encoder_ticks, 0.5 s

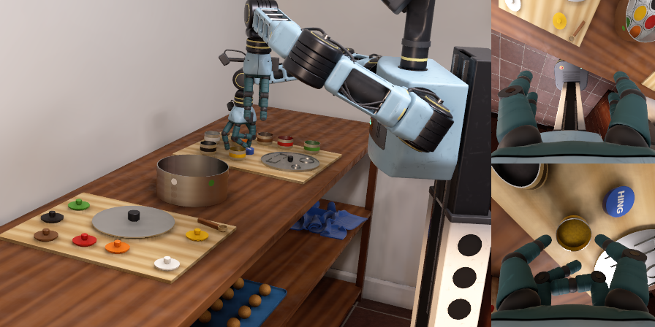R joints 76 80 -91 67 93 -75 136, 424 -599 839, 0 0 -100, -87 -50 0, 61, tips 19 -38 131, 19 39 131, -19 -20 84, -19 5 118. L joints 117 13 -90 88 -64 97 -14, 411 -20 1107, 0 0 -100, 0 -100 0, 112, tips 19 66 131, 19 -66 131, -19 -66 131, -19 66 131. Torso joints 667. Base. Camera 479 1755 1536, -3 -95 -30, -100 1 6
2909,2958,1015,2810,3112,1189,3601,61,19,-38,131,19,39,131,-19,-20,84,-19,5,118,3382,2191,1022,3044,1324,3147,1894,112,19,66,131,19,-66,131,-19,-66,131,-19,66,131,667,0,0,2048

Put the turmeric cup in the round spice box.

2886,2946,1009,2795,3120,1220,3597,58,19,-35,131,19,35,131,-19,-21,86,-19,9,116,3382,2191,1022,3044,1324,3148,1894,112,19,66,131,19,-66,131,-19,-66,131,-19,66,131,667,0,0,2048
